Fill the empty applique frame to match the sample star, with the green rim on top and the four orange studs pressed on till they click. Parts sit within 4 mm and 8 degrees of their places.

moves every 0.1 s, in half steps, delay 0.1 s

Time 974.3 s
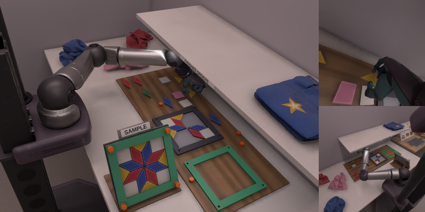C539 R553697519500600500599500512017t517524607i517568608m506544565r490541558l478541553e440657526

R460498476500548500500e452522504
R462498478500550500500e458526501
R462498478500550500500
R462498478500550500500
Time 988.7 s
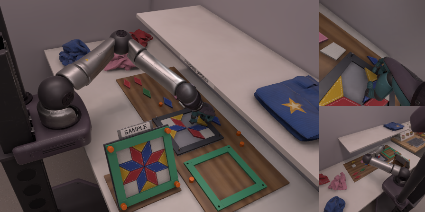C539 R559703477498600504589500546017t517524607i517568608m507543565r490541558l478540552e471633514

R500510498
R501510496
R505506493e508512497
R507502491
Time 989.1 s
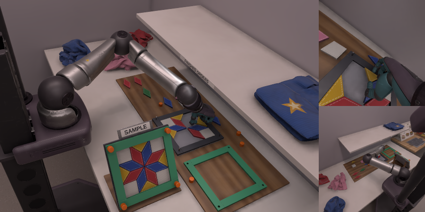C539 R559705477498600504588500547017t517524607i517568608m507543565r490541558l478540552e472633513

R505500493t500502499i501496498m500501500r500501499l500501500
R503500495t500501500i500499500r500501500l500501500
Rt500499500i500501500m500499500r500499500l500499500
Rt499496500i499503500m500499500r500499500l500499500
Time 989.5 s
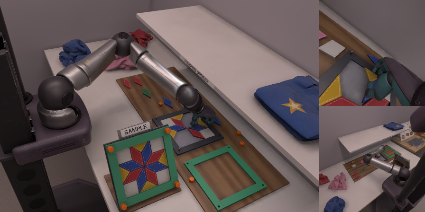C539 R560706476498600504588500547017t518524607i518568608m507544565r490542558l478541552e473635513

Ri499504500
Rt500498500
Ri500502500
R500494498
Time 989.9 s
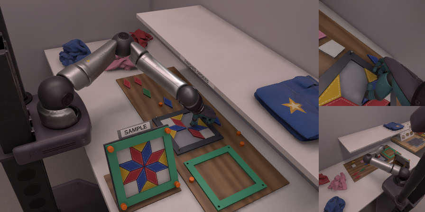C539 R560706476498600504588500547022t517520607i517571608m507543565r490541558l478540552e473635513

R498486498t500496500i500508500m500500502r500500501l501500501
R496470503t499494501i499508500m500500505r500500502l501499504
R492456513500498500500i499506500m500500506r500501504l501499503
R484456537500498498500m500500506r500500504e461478521
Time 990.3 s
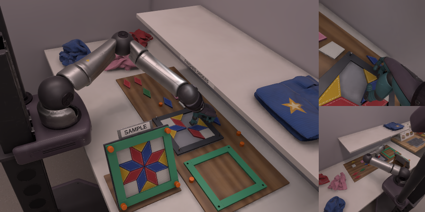C539 R560703476498600504588500547030t517516608i516579608m507543568r490541559l479539555e473634513

R474464565498496498500m500501504l500500502e442488532
R463478593i500499500m500501503r500500502e418496544
R455490611498496498500r500500502e410498543
R452502617498496498500r500500502l500500502e404504542
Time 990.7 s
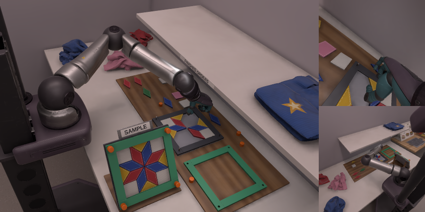C539 R555697491499600503587500549032t516515608i516579608m507544574r490541563l478539557e460630519

R454510615496496499500r500500502e409508535
R461522596e422518529
R470528574498498498500r500499501l501500501
R481526544r500499501
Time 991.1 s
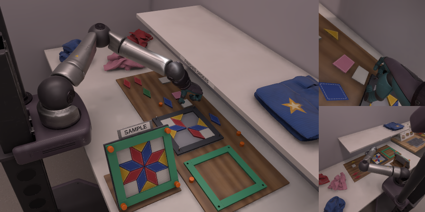C539 R548700508500600500587500550032t516515608i516579608m507544574r490541565l478539559e446633524

R489518522
hold
hold
R500500498
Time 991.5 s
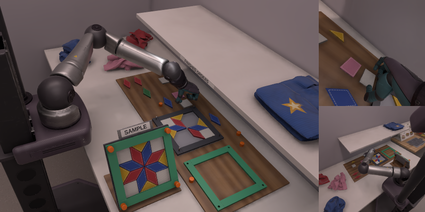C539 R547703511500600500586500550032t516515608i516579608m507544574r490540566l479539559e444634525

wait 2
R500502498
R498506498
R498516498
R498522498
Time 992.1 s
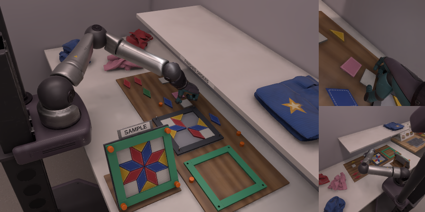C539 R547704511500600500586500550032t516515608i516579608m507544574r490540566l479539559e444634525

R500522498
R500516498
hold
hold
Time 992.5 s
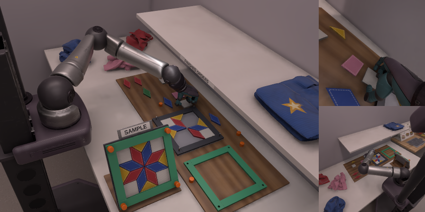C539 R547707512500600500586500550032t516515608i516579608m507544574r490540566l479539559e445636525

R500500498
Rt500505498i500495499
hold
Rt500504499
Ri500499500
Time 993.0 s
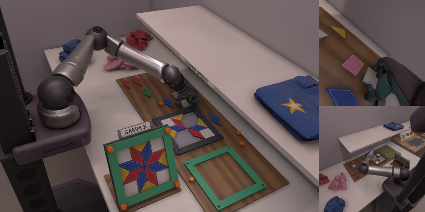C539 R547708512500600500586500550027t516518607i516576608m507544574r490540566l479539559e445636525

Rt500504499i501496499m500500498r500501498l500500499
Rm500500497r500500497l500500497
R499496496t500505499i501495499m500500497
R499490496m500500497r500500497
R499478494m500500497r500500497l501501498e496496501
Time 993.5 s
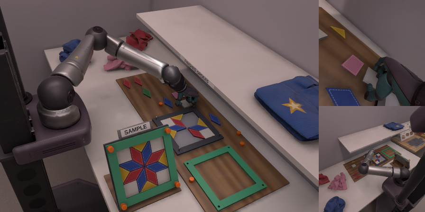C539 R547708511500600500586500550027t516518607i516576608m507544571r490540563l479539557e445636525

R500460490m500500497l501501498
R504450475500502500500m500500497r500500497l501501498
R510448452502504502500m500500497l500500498
R516464424505506503500e542476485
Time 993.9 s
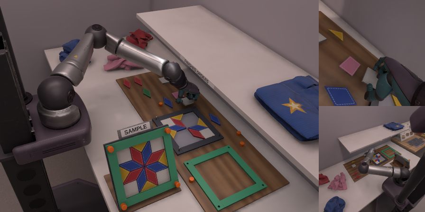C539 R547701509500600500587500550027t516518607i516576608m507544567r490540560l479540554e445634525

R520486401505506503500m500501498r499501498l500501499e562488480
R518508400505506503500e564500479
R516524414504504501500e560508480
R510528440504504501500e546516484
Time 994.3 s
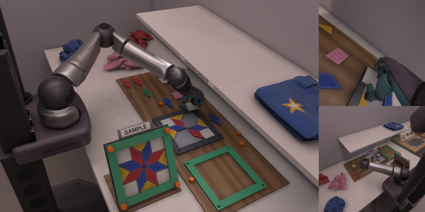C539 R551700493498600503589500547028t516518607i516576608m507545565r490541558l479541553e456631521

R506522465r500502499l500500499e527514492
R501512484e512506496
hold
hold
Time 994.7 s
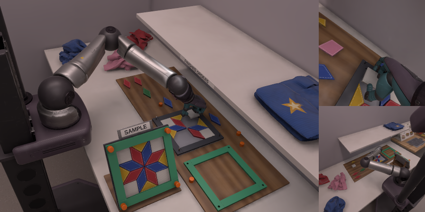C539 R551703488498600504589500546028t516518607i516576608m507545565r490543557l478541552e460633520

R500500498
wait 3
R497500496504500501500
R497500494507502503500
R497502494507502503500
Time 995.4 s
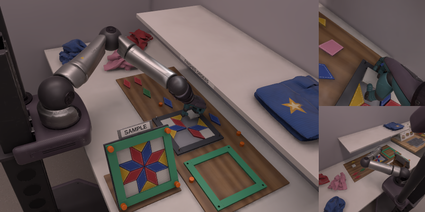C539 R551703488497600506589500545028t516518607i516576608m507545565r490543557l478541552e460632519

R497504496
R498506498
R500508498502500500500
R500508498
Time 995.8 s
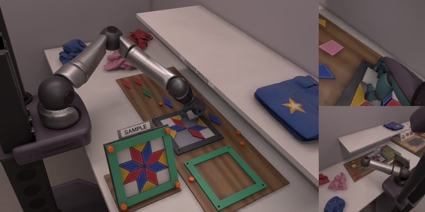C539 R551704488496600508589500545028t516518607i516576608m507545565r490543557l478541552e461632519

R502506500
R500504502
R500502502
R500502502t501503500i500496499
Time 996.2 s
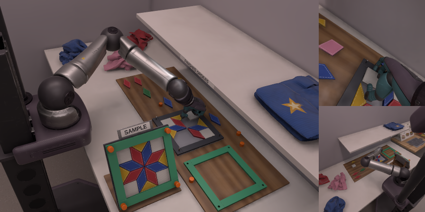C539 R551706489497600508589499545028t516518607i516576608m507545565r490543557l478541552e461632519

Rt500501500i500499500
Rt500499500i500501500
Rt499497501i500503501
hold
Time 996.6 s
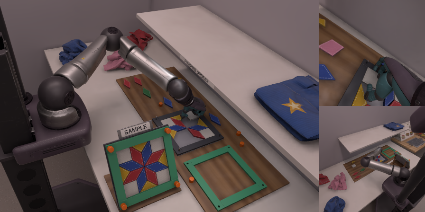C539 R551706489497600508589499545028t516517607i516576608m507545565r490543557l478541552e461633519

Rm500499504r500498503l500500502
hold
R500494498
R498486498t501504498i500496499m500499507r500499507l501498506
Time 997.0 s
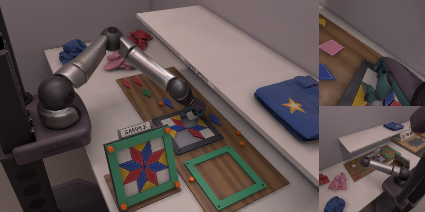C539 R551706489497600508589499545032t516515608i516578609m507544568r490541560l478541554e461632519

R499470504l501498506e492488501
R496456515t500504499e483482505
R495456541e467484511
R489464569498500500500t500504499i500497499m500501498r500500498l500500499e448486519
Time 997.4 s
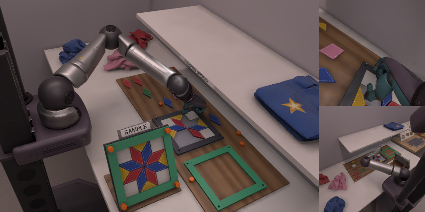C539 R551700492497600508589499545025t516519607i516574608m507543574r490540566l479539559e459630520

R486478600496500499500t500500499i500499500m500501500r500500499l501500500e435496523
R485488618t500502499i500497499m500500498r500500498l500500499e423504527
R483496629495500497500t500499500i500501500m500500501r500500501l500500501e425514524
R483498630t500501500i500498499m499500500l500501500e431518522
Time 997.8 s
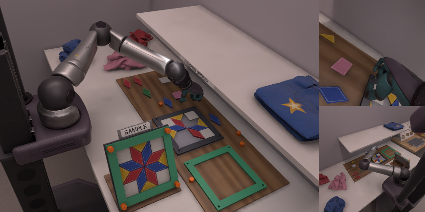C539 R549697510497600506589500545022t516521606i517572607m507544573r490540565l479539559e447630524

R481500633495500497500t501499501i500501501m500500501l500500501e438516516
R481498633e445518513
R481498633496500499500e451518510
R483498630496502499500e463524508
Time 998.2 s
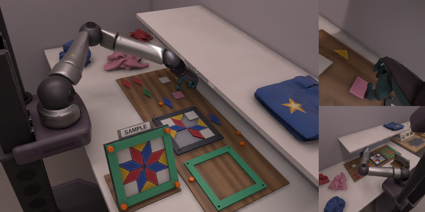C539 R546697531498600503589500545023t517520607i517573608m506544574r490540566l478539560e439632526

R483504629495500497500e471528507
R484512624497500496500e479534506
R485520606498500498500e488536504
R487528581e494540503
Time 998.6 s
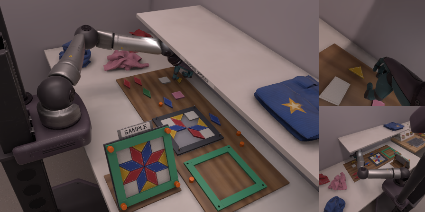C539 R544699553500600501590500545023t517520607i517573608m507544574r490540566l478539560e433636527

R492524548e502526502
R495518521500500498500
R499508506
hold
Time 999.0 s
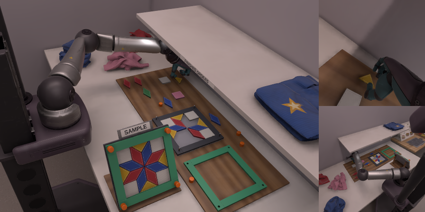C539 R542703561500600500590500544023t517520607i517573608m507544574r490540566l478539560e433641528

R500500498
hold
hold
R499502496
R500506498
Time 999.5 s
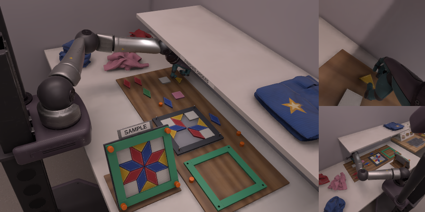C539 R542703561500600500590500544023t517520607i517573608m507544574r490540566l478539560e433642528

R500516498
R500522498
R500522498
R500516498
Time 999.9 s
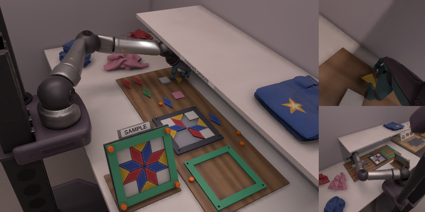C539 R542707561500600500590500544023t517520607i517573608m507544574r490540566l478539560e433643528

hold
hold
hold
Rt500505500i500495500
hold
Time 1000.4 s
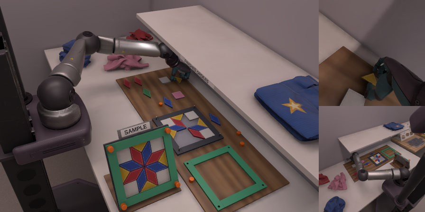C539 R543708561500600500590500544023t517520607i517573608m507544574r490540566l478539560e434644528

Rt500505500i501495500
Rt500501500i501495500
Rt500499499i501498499
Rt500502498i500496498m500500498r500501498l501501498
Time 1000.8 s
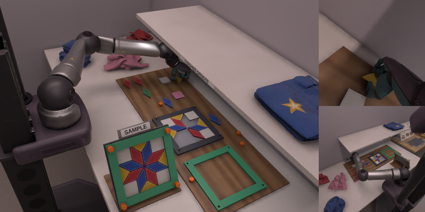C539 R543708561500600500590500544018t517523607i518568608m507544574r490540566l478539560e434644528

R498496498m500500497r500500497
R498488498t500505499i500496499m500500497l501500497
R497472494t500502499i501496499m500500497r500500497l500500498e498490500
R494452487500498500500m500500497r500500497l500500498e496478501
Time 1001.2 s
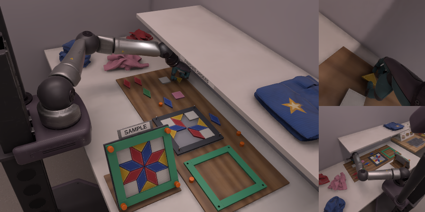C539 R542707562500600500590500544017t517524607i517568608m507544571r490540563l479540557e433643528

R485444470502490500500m500500497r500501498l500501498e488464500
R473448444502478500500e477448498
R460466417500468502500e475446496
R449480397500460500500e481450495
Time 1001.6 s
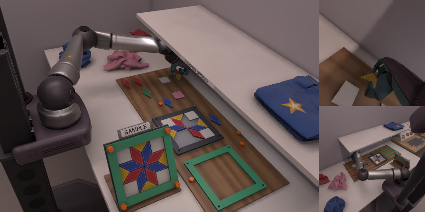C539 R539698554500600500585500553017t517524607i517568608m507544568r490541561l479540555e430635527

R443492386500454500500e485454494
R440496380500452500500e495458493
R438498380500450500500e509466492
R438500380500450502500t499502499r500501499e519476495
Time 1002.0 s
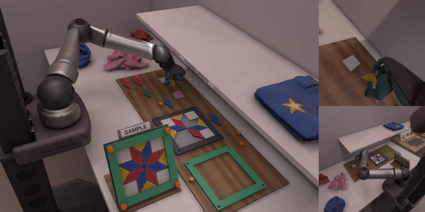C539 R529697534500600500567500574017t517524607i517568608m507544568r490541561l479540555e428628526

R439500378500450500500i500495498m500500499l500500499
R439500378498450500500t500503499m500501498r500501498l500500498
R440506380498450502500
R440518382498452502500m500501498r500501498e562502492
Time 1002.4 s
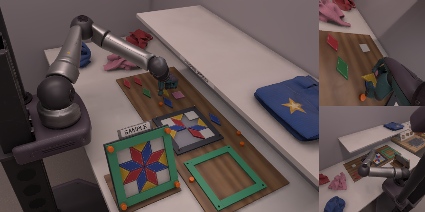C539 R518697514501600500543500590018t517524607i517568608m507544566r490542559l479541553e433624525

R446534393500456502500l500501499e568518493
R457546412500464502500e562532496
R470546438500476502500
R484538464498486502500
